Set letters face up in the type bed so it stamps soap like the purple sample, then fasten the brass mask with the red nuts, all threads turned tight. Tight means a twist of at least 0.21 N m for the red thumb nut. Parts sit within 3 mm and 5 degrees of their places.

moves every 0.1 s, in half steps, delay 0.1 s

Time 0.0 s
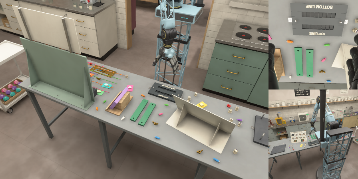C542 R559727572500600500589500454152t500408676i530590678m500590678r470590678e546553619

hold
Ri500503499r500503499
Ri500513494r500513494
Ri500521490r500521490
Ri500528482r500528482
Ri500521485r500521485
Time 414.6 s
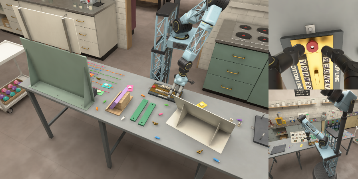C542 R592783560498600498448497415033t500470676i530625657m500527678r470625657e636612599

R500500502500404498500
R500500500500400500500e440484504
R500500500500396500500
R500498500500392500500
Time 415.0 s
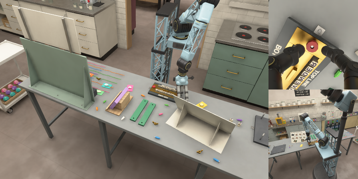C542 R592783560500600497518497402033t500470676i530625657m500527678r470625657e622608599

R498498500500390498500
R500500502500392498500e448494503
R500500500500392500500
R500500500500392500500
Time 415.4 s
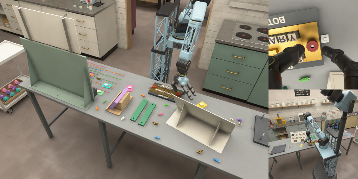C542 R592783560502600499584497446033t500470676i530625657m500527678r470625657e610606600

R500500500500392500500
R498500500500396500500
R500498500500406500500
R502500500500424498500
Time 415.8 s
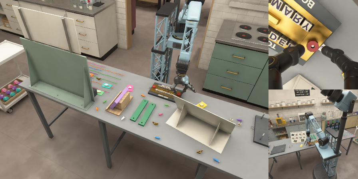C542 R592783560502600500597498524033t500470676i530625657m500527678r470625657e601605601

R502504500500446498500
R500508500500466500500
R500510500
R500512502500498500500
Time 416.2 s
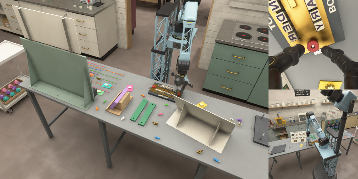C542 R592783560502600502577497564033t500470676i530625657m500527678r470625657e595606601

R500512502
R500510500
hold
hold
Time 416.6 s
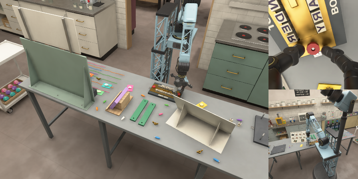C542 R592786560502600502576497564033t500470676i530625657m500527678r470625657e594608599

hold
Rt500512501i500501499m500491500r500501499
Rt500519495m500486496
Rt500520495m500486496
Rt500522491m500487495
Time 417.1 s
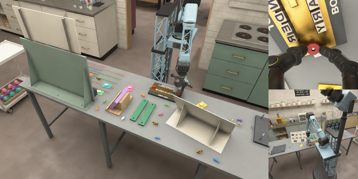C542 R592786560502600502577497564021t500477676i530626656m500522678r470626656e594608599

Rt500523489
Rt500524488m500486495
Rm500485495
Rt500521490m500484495
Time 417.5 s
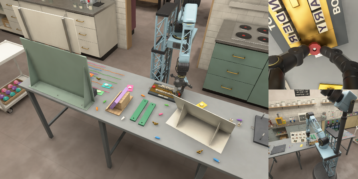C542 R591786560502600501577498564019t500481674i530626656m500524678r470626656e594608599

Rt500519491m500483494
hold
hold
R503506503502520498500
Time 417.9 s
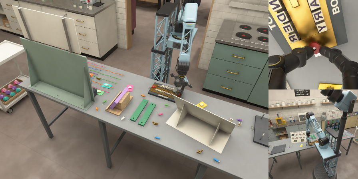C542 R591785560502600501577498564010t500489670i530626656m500523678r470626656e595607600

R503506503500546498500e520504494
R505506503500574500500
R505506503502594500500
R505506503502604498500m500486495
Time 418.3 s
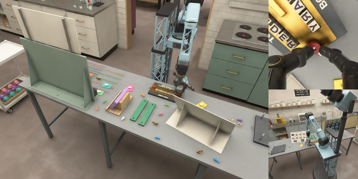C542 R591785560502600500596498529010t500489671i530626656m500522678r470626656e599607599

R506506501500606498500
R506506501500606498500
R506506499500606498500
R506506499500604500500
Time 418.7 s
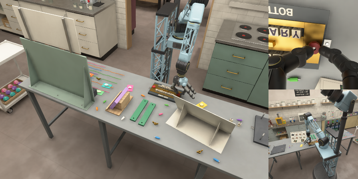C542 R591785561502600499588498452009t500489671i530626656m500521677r470626656e607608599

R507506497500604500500e555512493
R505506497498606500500
R505506497498606500500
R505506495498604500500e563518491
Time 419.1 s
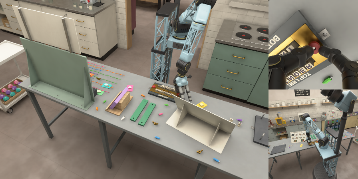C542 R591785561500600498528498404009t500489671i530626656m500521677r470626656e618609598

R503506495498600500500
R503506495498596500500
R503506495500594500500
R501506494500592502500
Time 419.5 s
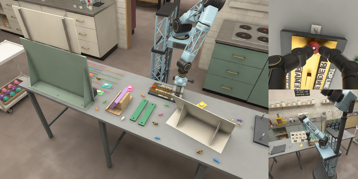C542 R592785561499600498457498410009t500489671i530626656m500521677r470626656e631613597

R501506494498590502500e560530496
R501506494498588502500
R499506494500586502500
R499506494500584502500
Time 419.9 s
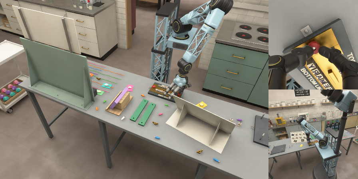C542 R592785561498600499410498456009t500489671i530626656m500521677r470626656e644618597

R499506494498584502500
R497506495498584502500
R497506495500584502500e542534495
R497506495500586500500
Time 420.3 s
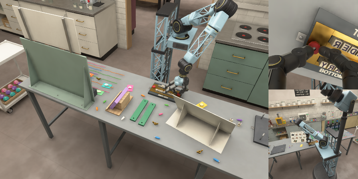C542 R592785561498600500401498517009t500489671i530626656m500521677r470626656e653623596

R497506495500586502500e538536496
R497506497500584502500
R497506497500584502500
R496506499500584500500e528532494
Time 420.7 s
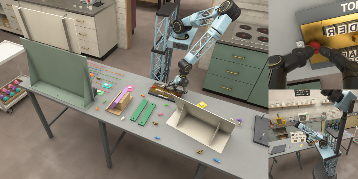C542 R592786561498600502430498572009t500490671i530626656m500522677r470626656e661630596

R496506499500584500500
R498506500502584500500
R498506502502586500500e521528496
R500506502500588500500
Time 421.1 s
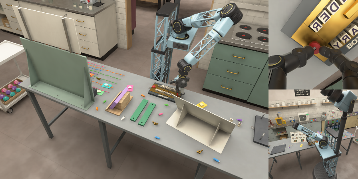C542 R592786560500600503486497599009t500490671i530626656m500522677r470626656e666635595

R500506502500588500500e519526496
R500506502500588500500
R502506502502586500500
R502506502502574498500e513520497
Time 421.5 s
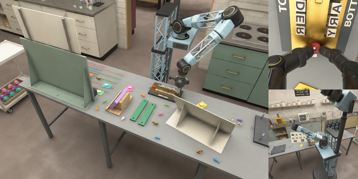C542 R592786560501600502549498587009t500489671i530626656m500522677r470626656e670639595

R504506501500558498500
R504506501500534500500
hold
hold
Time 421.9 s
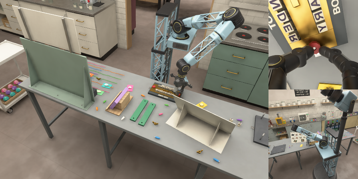C542 R591786560501600501576498564009t500489671i530626656m500522677r470626656e671642595

R504504501t500510495m500489496
Rt500504498m500496499
R504502501t500499500m500501500
R504500501
R504496501t500499500m500501500
R502492500500498498500t500499500m500501500
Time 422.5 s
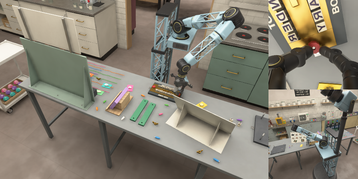C542 R592785560502600501576498565011t500488671i530626656m500523677r470626656e672642595

R500488500500486500500t500498500m500503500
R500484500500468500500t500491501m500505500
R500488500500442500500t500488503i500499501r500499501e493484505
R500496502500422500500t500488504m500502501e489484502
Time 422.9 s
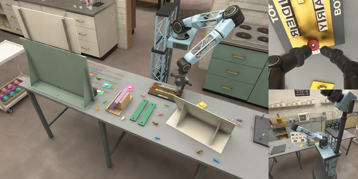C542 R592783560502600502564498577019t500483672i530626656m500526677r470626656e671639596

R500502500500414500500t500491503
R500500500500414500500t500494502
R500498500500416500500t500496501
R500500500500416500500e485482503
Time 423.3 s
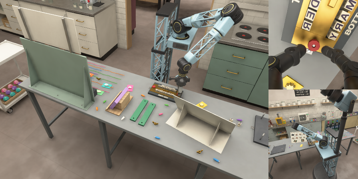C542 R592783560500600502506498600031t500473675i530625657m500527678r470625657e668635597

R500500500500416502500
R502500500500414502500
R500500502500414500500
R500500502500416500500t500499500
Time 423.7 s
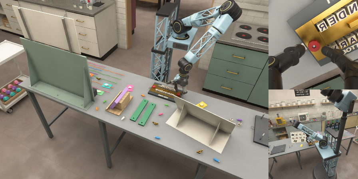C542 R592783560498600502444497583032t500471676i530625657m500527678r470625657e663630597

R500500500500416500500e473476502
R502498500500416500500
R500498502500416500500
R500500502500416500500
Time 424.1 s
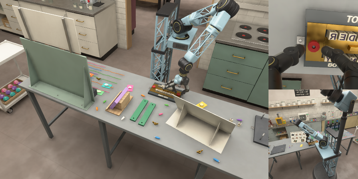C542 R592783560497600501406497534033t500471676i530625657m500527678r470625657e657624598

R500500500500414500500
R500500500500414500500e457474501
R500500500500412500500
R500500500500412500500
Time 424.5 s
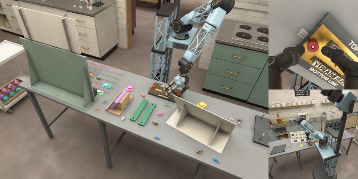C542 R592783561497600499405497470033t500471676i530625657m500527678r470625657e647618598

R500498500500412500500
R500498502500412500500
R500500502500410500500
R500500502500406498500
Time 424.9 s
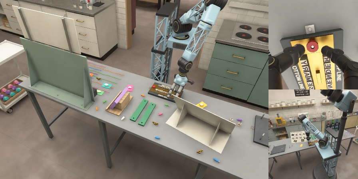C542 R592783560498600498444497417033t500471676i530625657m500527678r470625657e635612599

R500500500500404498500e440482502
R500498500500400500500
R500500500500396500500
R500500502500396500500
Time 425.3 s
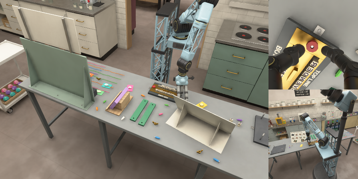C542 R592783560500600497515497401033t500471676i530625657m500527678r470625657e622608600

R498500502500396500500
R502500500500394498500
R500498500500394498500
R498498500500394500500
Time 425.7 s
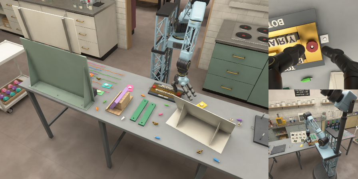C542 R592783561502600498582497442033t500471676i530625657m500527678r470625657e609606601

R500500500500394500500
R500500500500398500500e465500503
R498500500500408500500
R500500500500420500500
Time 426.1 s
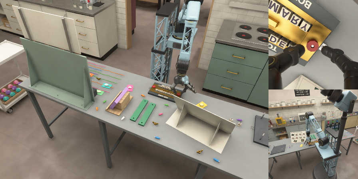C542 R592783561502600500599498517033t500471676i530625657m500527678r470625657e599605602

R500504500500440500500
R500508500500462500500
R500510500500484500500
R502512500500496500500
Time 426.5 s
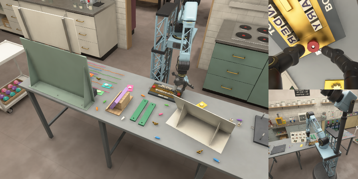C542 R592784560502600501584498554033t500471676i530625657m500527678r470625657e595606601

R500514502
R500512502
hold
hold
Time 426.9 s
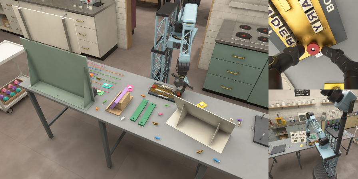C542 R592786561502600501584498554033t500471676i530625657m500527678r470625657e594608599

Rt500503500i500501499m500495500r500501499
R500500500t500516498m500486496
Rt500519495
Rt500519494m500487495r500501499
Rt500521492m500487495
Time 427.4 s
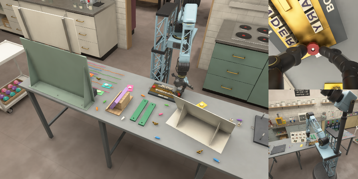C542 R592786560502600501584498554021t500477676i530626656m500522678r470626656e594608599

Rt500521491
Rt500521491
Rm500485495
hold
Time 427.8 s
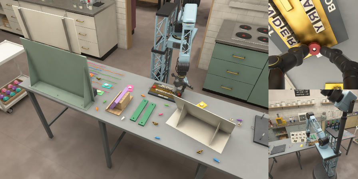C542 R591786560502600501584498554020t500480675i530626656m500524678r470626655e594608599

Rt500519492
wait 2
R505500503500522498500
R505502503500546498500
R505502503500576500500
R505502503502600500500e544500495
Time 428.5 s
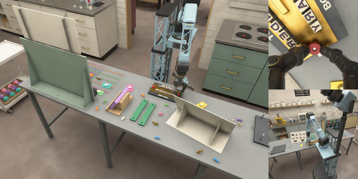C542 R591786560502600500592498540019t500481674i530626656m500524678r470626655e595608599

R506502501500610500500
R506502499500612500500
R506502499500612500500
R507502497500612500500e552506495
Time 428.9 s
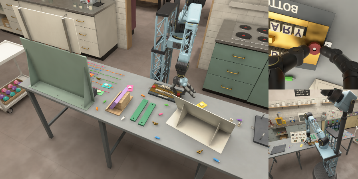C542 R591786561502600499593498464019t500481674i530626656m500524678r470626655e603608599

R507502497498612500500
R505502495498612500500e560508494
R506502493500608500500
R504502493500606500500
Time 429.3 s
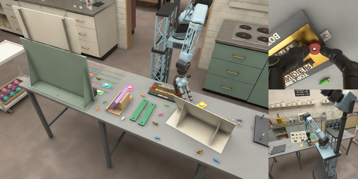C542 R591786561501600498536498407019t500481674i530626656m500524678r470626655e615609598

R502502492498604500500
R502502492498600502500
R502502492500596502500
R500502492500594502500e570526496
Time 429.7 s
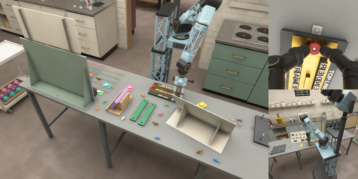C542 R592786562499600498461498408019t500481675i530626656m500524678r470626655e628612597

R497500493498594502500e566528498
R497502493498592502500
R497502493498590502500
R495502495500588502500
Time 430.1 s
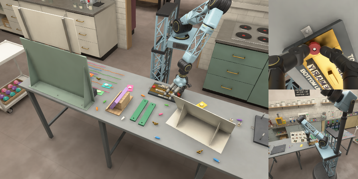C542 R592786561498600499411498454019t500481674i530626656m500524678r470626655e642618596

R495502495500588502500
R495502497500586502500e548534496
R495502497500586500500
R494502499500586500500e554542497
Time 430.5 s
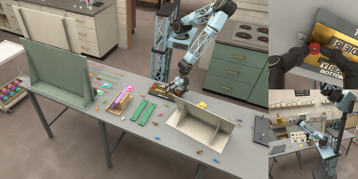C542 R592786561498600501402498518019t500482674i530626656m500524678r470626655e653624596

R494502499500586502500
R496502499500586502500
R496502501500586502500e531530496
R495502503502586500500
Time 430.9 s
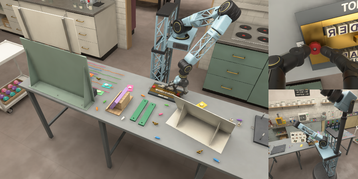C542 R592786560499600502431498573017t500483674i530626656m500524678r470626655e661631596

R499506504502586500500
R500506502500586500500m500488496e523530497
R500506502500586500500m500489496
R503506503502586500500
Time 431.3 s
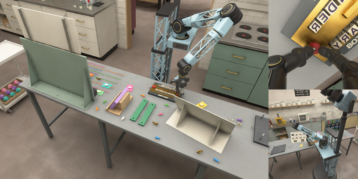C542 R592786560500600502489498599008t500489672i530626656m500521677r470626655e667636595

R504506501502586498500e517528495
R504506501500586498500
R504506501500582500500m500490497e519526498
R504506501500570500500e527534500
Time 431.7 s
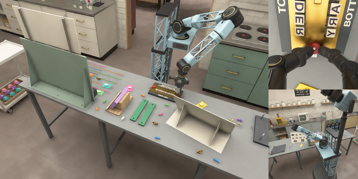C542 R591786561501600502550498586008t500489672i530626656m500520676r470626655e670640595

R506506499500554498500
R504506499500530498500
hold
hold
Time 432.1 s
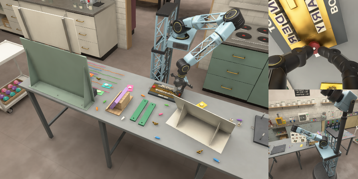C542 R591786561502600501580498560007t500489672i530626656m500520676r470626655e673644595

Rt500508496m500493498
R506504499t500502499m500498500
Rt500499500m500501500
R506502499
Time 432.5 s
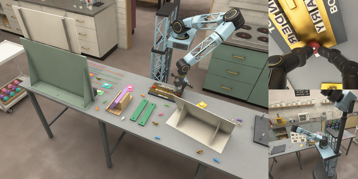C542 R591785561502600501580498560008t500488672i530626656m500519676r470626655e673644595

R504498499t500499500m500502500
R504494499500498500500t500499500m500502500
R502488500500486500500t500497500m500504500
R500482500500468500500t500489502m500506501r500499501e500488508
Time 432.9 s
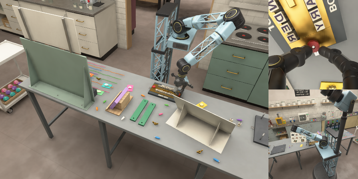C542 R592785560502600501579498561011t500486672i530626656m500521676r470626655e674643595

R500488500500444500500t500486503i500499501m500506502e497486505
R500496502500424500500e491484502
R500500500500416500500t500492502r500499501
R500500500500414500500
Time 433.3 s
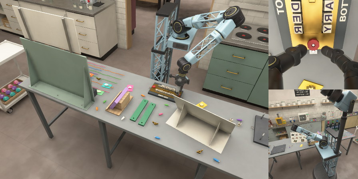C542 R592783561501600502544498590029t500474675i530625656m500527678r470626656e673640597

R500500500500414500500t500497501e485480503
R498500502500414500500
R500500502500414500500
R500498500500414502500e485478503
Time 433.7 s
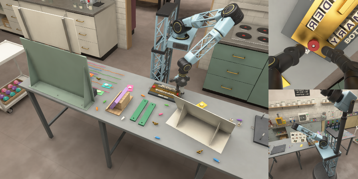C542 R592783561500600503480497598032t500471676i530625657m500527678r470625657e669636597

R502500500500414502500
R502500500500416500500
R498500502500416500500e473476502
R498498502500416500500
